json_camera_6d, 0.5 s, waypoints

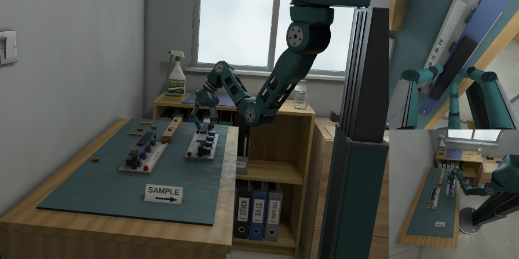R 54 -12 1739, 3 97 26, 99 0 -12, 32, tips 0 -35 153, 17 10 150, -17 10 150. Base. Camera 1409, 5 -96 -27
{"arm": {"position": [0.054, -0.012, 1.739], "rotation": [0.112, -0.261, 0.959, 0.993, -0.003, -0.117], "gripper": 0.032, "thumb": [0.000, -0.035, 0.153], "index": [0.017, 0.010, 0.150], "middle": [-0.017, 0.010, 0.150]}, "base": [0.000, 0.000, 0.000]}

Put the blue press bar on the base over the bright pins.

{"arm": {"position": [0.054, -0.008, 1.740], "rotation": [0.112, -0.262, 0.959, 0.993, -0.001, -0.117], "gripper": 0.018, "thumb": [0.000, -0.018, 0.148], "index": [0.009, 0.005, 0.146], "middle": [-0.009, 0.004, 0.146]}, "base": [0.000, 0.000, 0.000]}
